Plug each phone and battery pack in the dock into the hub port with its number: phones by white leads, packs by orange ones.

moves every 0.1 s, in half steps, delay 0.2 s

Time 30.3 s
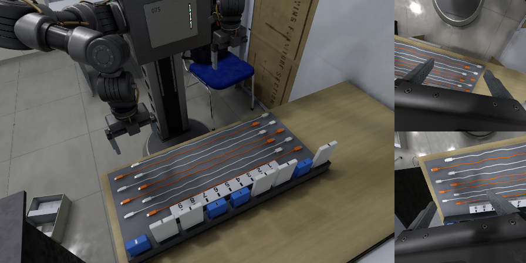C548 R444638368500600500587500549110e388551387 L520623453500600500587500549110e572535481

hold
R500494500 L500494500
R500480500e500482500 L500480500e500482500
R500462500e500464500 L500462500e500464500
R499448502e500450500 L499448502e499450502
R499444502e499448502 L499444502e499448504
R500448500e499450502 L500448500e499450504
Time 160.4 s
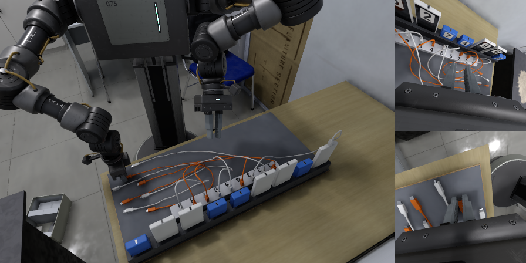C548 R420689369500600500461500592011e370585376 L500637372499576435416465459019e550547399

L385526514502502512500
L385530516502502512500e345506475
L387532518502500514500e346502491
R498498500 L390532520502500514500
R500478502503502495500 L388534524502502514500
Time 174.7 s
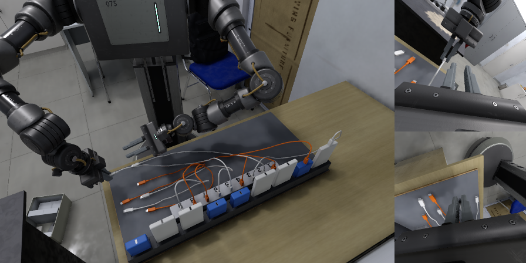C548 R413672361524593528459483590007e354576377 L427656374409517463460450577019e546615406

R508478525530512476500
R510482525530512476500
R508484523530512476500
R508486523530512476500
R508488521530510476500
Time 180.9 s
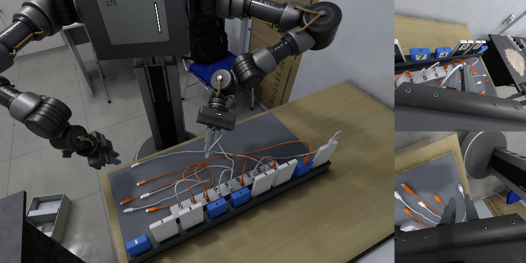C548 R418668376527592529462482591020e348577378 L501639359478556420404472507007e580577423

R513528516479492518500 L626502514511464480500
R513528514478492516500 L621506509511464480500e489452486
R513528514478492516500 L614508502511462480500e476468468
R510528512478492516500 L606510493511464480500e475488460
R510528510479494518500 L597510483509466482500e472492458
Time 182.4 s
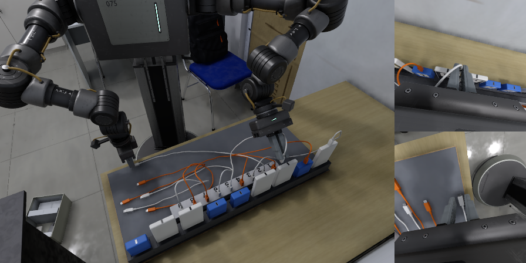C548 R424683382500600500455500589020e373583375 L553642355533565431410500457007e581564425

R500524500502500500500 L536512510
R502520500 L528514509
R500516500 L515512505
R498510500500498500480 L504510501
R498504500 L500510500
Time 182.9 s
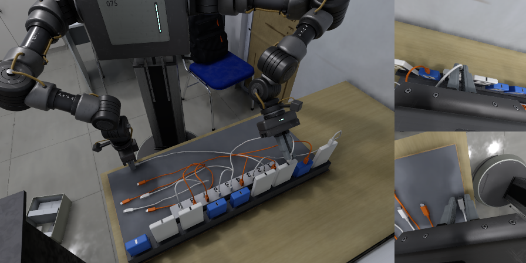C548 R425688382500600501455499589020e373586376 L560644357533565431410500457007e586566433

L500510500
L500512500
L500516500
L500524500
L500530500
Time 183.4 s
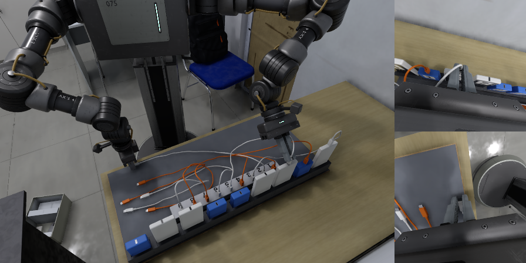C548 R424689382500600501454499589011e373587376 L560646356533565431410500457007e587568434

L502526500
hold
hold
hold
hold
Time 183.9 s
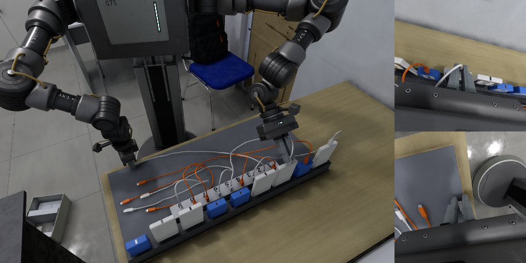C548 R424689383500600500454500589011e373587376 L560647357534563430410500457007e587570434

R503500495
R505502493
R505502493
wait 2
L502514500
L500502500504502501512
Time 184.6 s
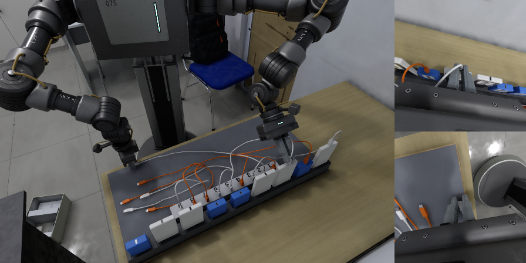C548 R424689382500600500454500589011e374587376 L560647357534563430410500457007e587570434

L502500498
L500500500
hold
L497494505
L491482516
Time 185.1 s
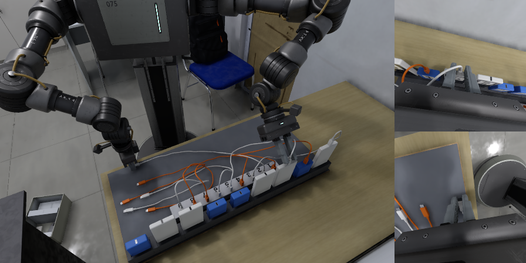C548 R425689381500600501454499589011e374587376 L560648356533564431409500457019e587570434

L479468530500500502500e495472493
L453450533502500512500
L427440525503500520500
L406444509505502526500
L390458497505502526500
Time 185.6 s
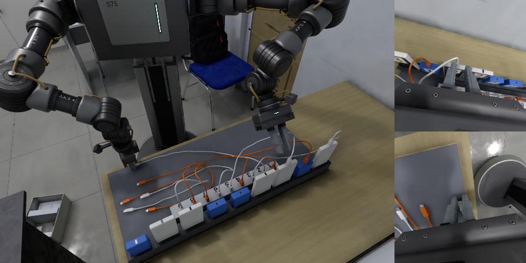C548 R425689382500600501454499589011e374587376 L554640362529566431409496458019e586565433

L383476492505502526500e435450420
L377488493504502524500
L376498500504500522500
L375506506503500520500
L376512512503502520500e396478417
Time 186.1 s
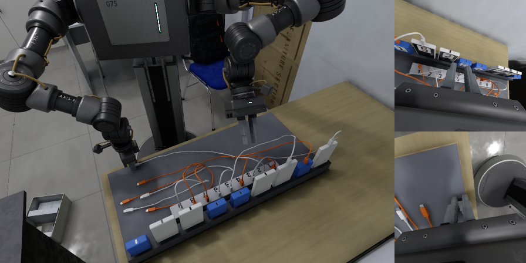C548 R425689382500600501454499589011e374587376 L527632362513573433411478459019e573553417

L381516517503502518500e385468425
L382520523503502518500e372470429
L383524527503502516500e365486435
L386528530503502516500e362498443
L387532536503502516500e345494452
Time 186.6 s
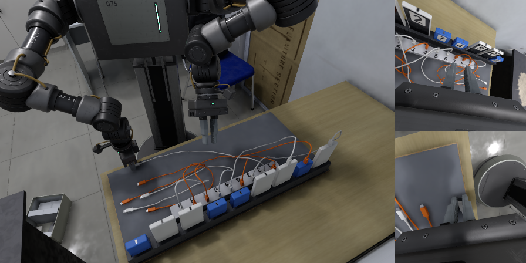C548 R425689382500600501454499589011e374587376 L497636366501576435415466459019e546546397

L391536538503500516500e341500463
R500496500 L392538542503500518500e345516475
R502478500504502497500 L394542543503500518500e357530485
R506456499507504493500 L398544542501502518500
R510450500514510485500 L400548542501502518500
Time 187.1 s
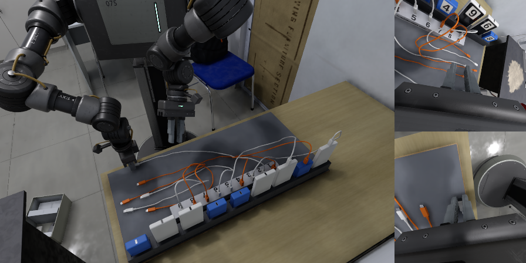C548 R425688382500600501454499589011e374587376 L469645375490577437420456459019e508547387

R512456500520512478500 L402552542503502520500
R514466500524514475500 L416554531504502524500
R516470499524514473500e440500507 L438552517504502524500
R520472500524516475500e448502507 L470534503501502516500
R522472500526516473500
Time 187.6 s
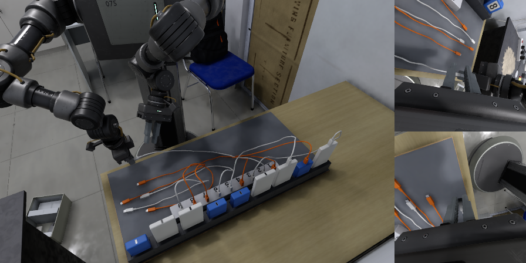C548 R427678381516598514461493592011e363583376 L446657384476575439428444459019e482560386

R520476500526514473500
R518478501524514473500
R518482501524516473500
R521484502524516473500
R523488502524514473500
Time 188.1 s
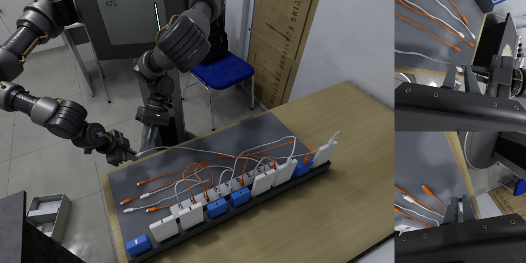C548 R432672381539587530470481594011e352586378 L444660385472574439431440459019e485567385

R523488502524514475500 L500500502
R519490503524516475500
R515492505524514475500
R513496504519512478500 L497504496
R513498504513508483500 L497510492e526522495
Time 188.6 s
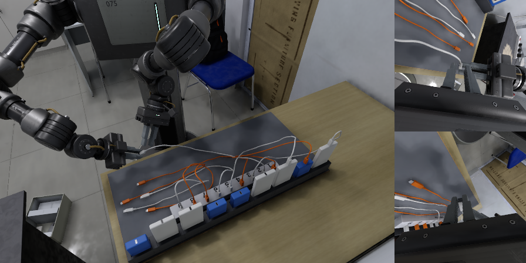C548 R437669382561569539477468592011e344595382 L444660385472574439431440459019e485567385

L496516487
L495520485
R502500500 L493518485
L494514489
hold
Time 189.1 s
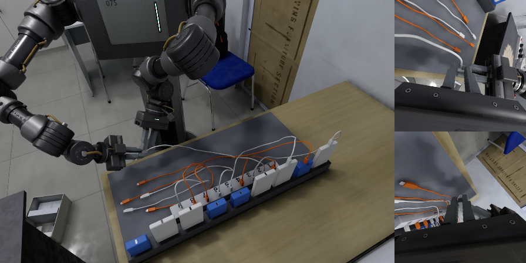C548 R439669382569560541478463590011e341600385 L443663382472574439431441459019e491571384

L500502498
hold
hold
hold
hold
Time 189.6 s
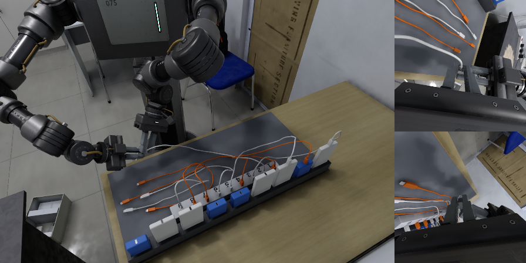C548 R439669382569560541478463590011e341600385 L442665381472574439431440459019e494574384

hold
R499498504
hold
hold
hold
L500500500500500500481
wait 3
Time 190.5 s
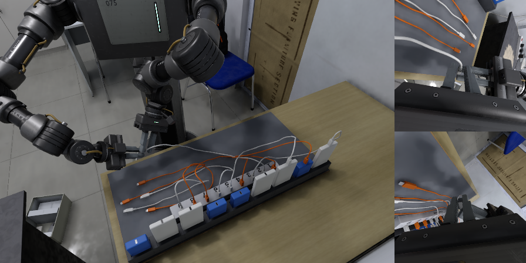C548 R439668383569560541478463590011e341600385 L442665381472574439431440459019e494573384

R500500502
hold
R500500502500500500510
R500500502500500500509
hold
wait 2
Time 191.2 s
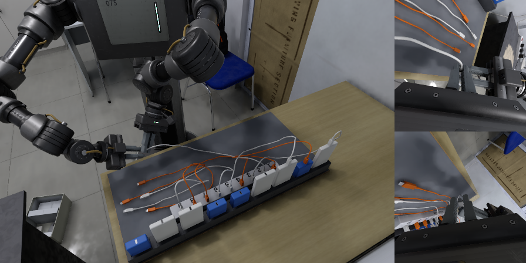C548 R439668383569560541478463590021e341600385 L442665381472574439431440459007e494574384

R491490494
R475478484
R470474477495498505500 L511486484499500496500
R474480478486492515500 L525468459500498490500
R479488475481490522500 L546452437499498484500
R483492471480488524500 L565446432499498482500
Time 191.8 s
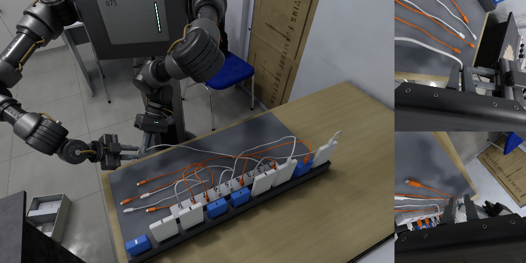C548 R435665381568561541478464591020e338597385 L443664380473574439430441459007e494573384

R484498466480488522500 L580442435496498478500
R485502460480488522500 L589442442496498476500
R482508456480488524500 L598448454495498474500e560434516
R483510452480488524500 L605454463495498474500e562440519
R487514451479488522500e552460483 L611462474497498474500e563450521
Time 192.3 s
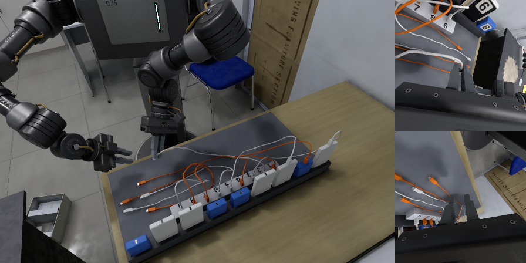C548 R430664373552578535475474593020e344586380 L458651365486576437422452459007e510557385

R487518449480488522500 L617466481497498474500e565460523
R487520448478488522500 L620472489495496474500e559468522
R487522449480488522500 L619478493495496474500e559478522
R489524449480488524500 L621484495497498472500e559482524
R489528451480490524500 L621488495497498472500e561488526
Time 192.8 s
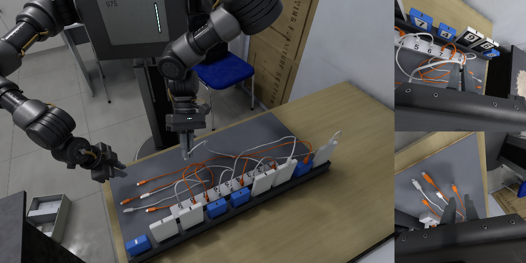C548 R427667361532591525469485594020e357577376 L486642358503576435414468459007e526546390

R492530455478490522500 L623494494495498472500e557498524
R493532461478488522500 L622498491495496470500
R494532467480488522500 L615502475495496470500e569530524
R495534470480488522500 L609508462497496470500e574546526
R496536476485492517500 L589512454496498478500e574550530
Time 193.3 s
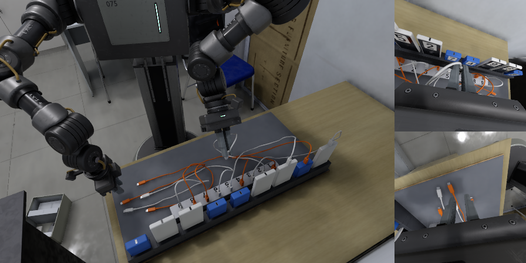C548 R424674349512599510462495592020e372575375 L516639356522570432410487458007e541544396

R499538484492496510500 L561512453e564542531
R496530491 L531508466e547532524
R497516496498500500500 L509502484500500500500e525518514
L497498496
hold
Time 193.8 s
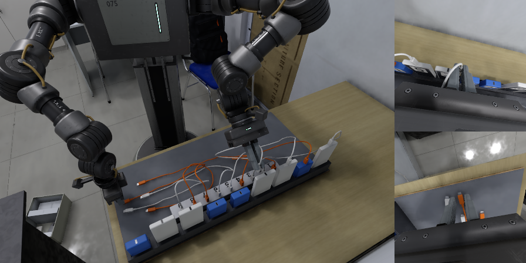C548 R423683344500600501457499590020e382580376 L535642346533565431410500457007e557554402

R500498502
hold
hold
R498510500 L515502505e525512518
R498520500 L530506511e546526532
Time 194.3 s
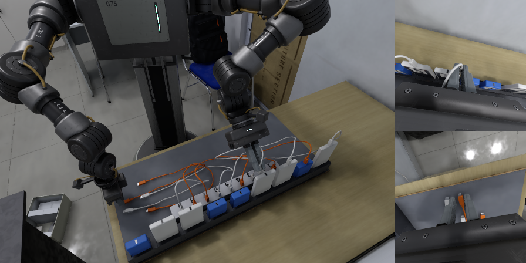C548 R423683344500600500457500590020e382580375 L535642345533565431410500457007e558555403

R500526502 L537512512e551534536
R504524501 L530514509e542532533
R502516500 L517512505e528528519
R498510500498500500480 L504510501e516526509
R498504500 L498508500e507518503
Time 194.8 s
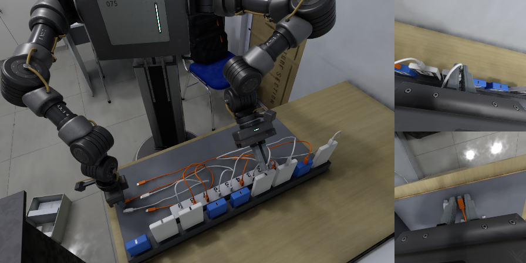C548 R423688344500600500457500590020e383583376 L541644347533565431410500457007e567560409

L498510500e502512500
L500514500e500508498
L500518500
L500524500
L500530500
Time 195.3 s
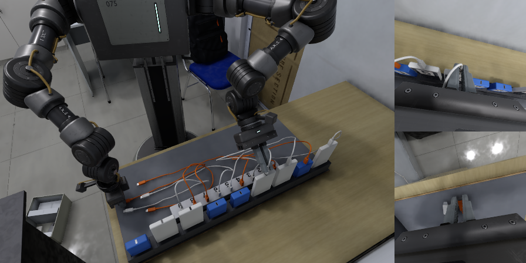C548 R423689344500600499457500590011e384584376 L542646347533564431410500457007e569564410

L502528500
hold
L502526500504500501500
R501502496502500500500
hold
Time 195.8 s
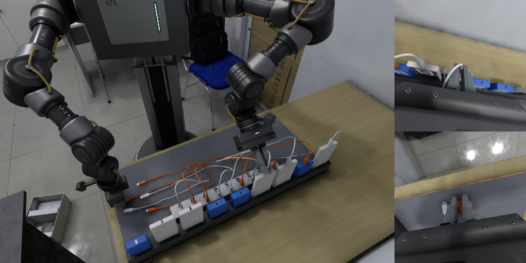C548 R423689345500600499457501590011e384584376 L541647347533563430410500457007e569566410

hold
R504502497 L502514500
L502502500505500503512
L502500500504500501500
hold
